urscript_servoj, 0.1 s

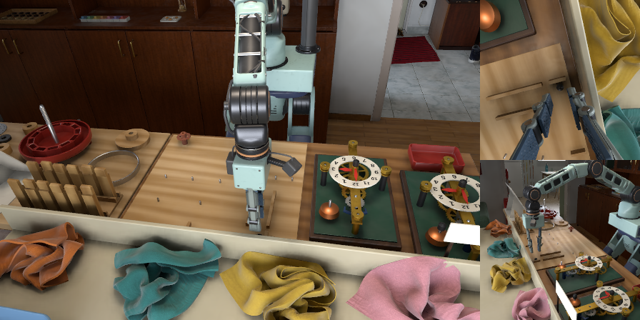R joints -4 59 5 53 -4 69 -81, 687 77 84, -1 1 -100, 100 0 -1, 29. Torso joints 312. Base. Camera 1243 196 681, -77 -20 -61, -21 98 -6
servoj([-0.0746, 1.0341, 0.0911, 0.9192, -0.0767, 1.1999, -1.4196])
rq_move(202)
set_torso([0.312])
set_base([0.000, 0.000, 0.0000])

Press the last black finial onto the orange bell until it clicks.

servoj([-0.0718, 1.0307, 0.0902, 0.9375, -0.0801, 1.1733, -1.4246])
set_base([0.000, 0.000, -0.0004])
